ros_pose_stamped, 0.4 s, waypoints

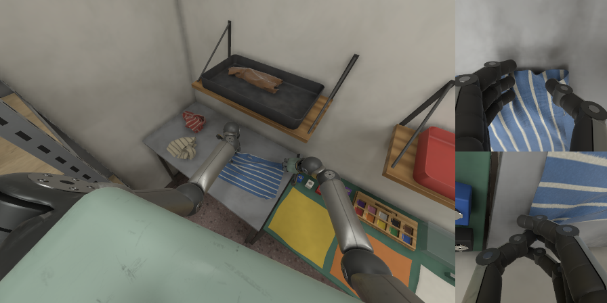R 665 -96 40, 45 24 -86, -22 96 16, 0, tips 0 -3 143, 23 -7 142, 0 9 149, -23 -9 142. L 612 209 41, 10 1 -100, 95 -31 9, 39, tips 0 28 145, 23 -27 147, 0 -29 147, -23 -28 147. Base. Head 23 54. Camera 122 28 814, 53 23 -82, 39 -92 0
right_pose: {position: {x: 0.6653, y: -0.0959, z: 0.0404}, orientation: {x: -0.088, y: 0.960, z: 0.104, w: 0.243}}
right_gripper: {position: 0.0000}
right_thumb: {thumb_x: 0.0000, thumb_y: -0.0026, thumb_z: 0.1428}
right_index: {index_x: 0.0230, index_y: -0.0074, index_z: 0.1416}
right_middle: {middle_x: 0.0000, middle_y: 0.0092, middle_z: 0.1492}
right_ring: {ring_x: -0.0230, ring_y: -0.0089, ring_z: 0.1421}
left_pose: {position: {x: 0.6123, y: 0.2089, z: 0.0412}, orientation: {x: 0.807, y: 0.588, z: 0.043, w: 0.023}}
left_gripper: {position: 0.0392}
left_thumb: {thumb_x: 0.0000, thumb_y: 0.0280, thumb_z: 0.1446}
left_index: {index_x: 0.0230, index_y: -0.0270, index_z: 0.1467}
left_middle: {middle_x: 0.0000, middle_y: -0.0289, middle_z: 0.1468}
left_ring: {ring_x: -0.0230, ring_y: -0.0284, ring_z: 0.1467}
base: {forward: 0.0000, left: 0.0000, turn_left: 0.000}
head: {pan: 0.397, tilt: 0.950}

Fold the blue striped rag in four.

right_pose: {position: {x: 0.6655, y: -0.0961, z: 0.0401}, orientation: {x: -0.088, y: 0.960, z: 0.104, w: 0.242}}
right_gripper: {position: 0.0002}
right_thumb: {thumb_x: 0.0000, thumb_y: 0.0125, thumb_z: 0.1338}
right_index: {index_x: 0.0230, index_y: -0.0072, index_z: 0.1412}
right_middle: {middle_x: 0.0000, middle_y: -0.0091, middle_z: 0.1405}
right_ring: {ring_x: -0.0230, ring_y: -0.0094, ring_z: 0.1410}
left_pose: {position: {x: 0.6225, y: 0.1993, z: 0.0524}, orientation: {x: 0.807, y: 0.585, z: 0.063, w: 0.057}}
left_gripper: {position: 0.0407}
left_thumb: {thumb_x: 0.0000, thumb_y: 0.0301, thumb_z: 0.1446}
left_index: {index_x: 0.0230, index_y: -0.0285, index_z: 0.1466}
left_middle: {middle_x: 0.0000, middle_y: -0.0282, middle_z: 0.1468}
left_ring: {ring_x: -0.0230, ring_y: -0.0286, ring_z: 0.1468}
base: {forward: -0.0001, left: 0.0001, turn_left: 0.000}
head: {pan: 0.395, tilt: 0.948}
